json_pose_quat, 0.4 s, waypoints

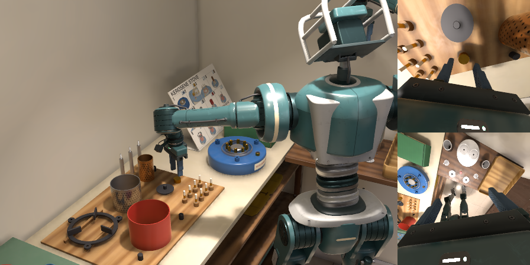R 524 -242 517, 0 0 -100, 0 -100 0, 110. L 399 491 66, -1 0 -100, 91 42 -1, 46. Base. Camera -1281 575 1101, 88 -9 -46, -12 -99 -3
{"right": {"position": [0.524, -0.242, 0.517], "rotation": [0.000, -1.000, 0.000, 0.000], "gripper": 0.110}, "left": {"position": [0.399, 0.491, 0.066], "rotation": [0.004, -0.540, -0.842, 0.002], "gripper": 0.046}, "base": [0.000, 0.000, 0.000]}

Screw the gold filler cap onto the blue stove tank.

{"right": {"position": [0.524, -0.243, 0.517]}, "left": {"position": [0.399, 0.490, 0.053], "rotation": [0.004, -0.544, -0.839, -0.004]}}
